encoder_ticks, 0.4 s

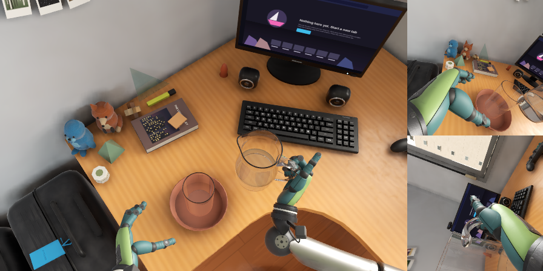R joints 9 5 -59 90 84 82 16, 487 -11 219, 90 24 36, 28 -96 -4, 0, tips 64 96 79, 21 43 64, 5 44 57, -12 45 56, -29 44 57. L joints -55 59 15 123 -18 -5 139, 378 336 150, 45 -72 -53, -85 -53 1, 96, tips 15 12 123, 21 -106 124, 4 -106 126, -13 -107 122, -29 -105 102. Camera 177 246 981, 45 -7 -89, -17 -99 -1
2146,2101,1379,3075,3009,2981,2234,0,64,96,79,21,43,64,5,44,57,-12,45,56,-29,44,57,1423,2717,2222,3445,1838,1986,3631,96,15,12,123,21,-106,124,4,-106,126,-13,-107,122,-29,-105,102

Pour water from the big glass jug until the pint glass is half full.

2145,2097,1381,3079,3013,2981,2239,0,64,96,79,22,46,60,5,47,55,-12,46,54,-29,44,56,1422,2716,2223,3445,1837,1987,3631,96,15,13,123,21,-106,124,4,-106,126,-12,-107,122,-29,-105,102
